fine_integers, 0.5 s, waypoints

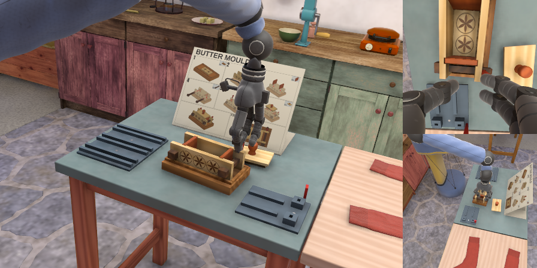R 584 -821 127, -5 1 -100, 98 -20 -5, 35, tips 0 -30 177, 15 27 177, -15 28 178. Base. Camera -415 -999 652, 85 26 -45, 32 -95 7
58358,-82056,12747,-24051,-19643,526,3511,0,-3022,17696,1517,2690,17685,-1517,2789,17792,0,0,0

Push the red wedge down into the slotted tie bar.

58222,-82041,11619,-24100,-19544,580,3580,0,-3017,17702,1517,3029,17903,-1517,2777,17750,2,26,5
